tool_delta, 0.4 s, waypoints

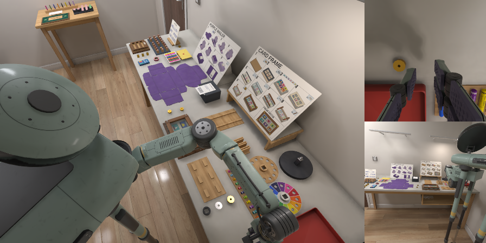R 240 841 121, -1 100 0, -36 -1 93, 27. Base. Camera 920, -3 77 63, 100 4 0

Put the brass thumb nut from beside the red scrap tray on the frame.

R493457506501499498514 B500500500
